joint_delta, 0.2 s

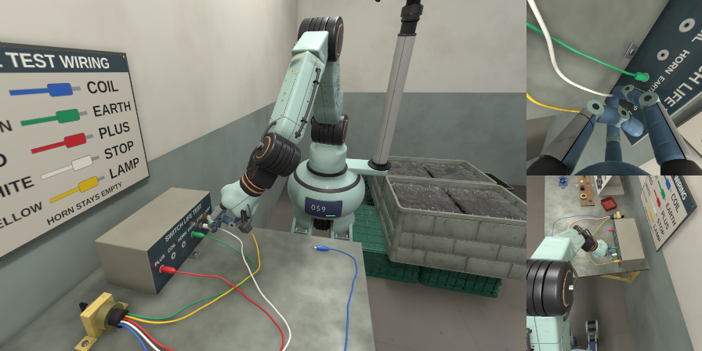R joints 11 26 101 -51 47 118, 465 -252 847, 0 -61 -79, -2 -79 61, 13, tips 0 28 101, 7 2 145, -7 1 145. Torso joints 156. Base. Camera 959 5 1204, -89 -24 -38, -26 97 -2

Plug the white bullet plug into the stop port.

R502501499501499498508t500500500i479498488m521498488
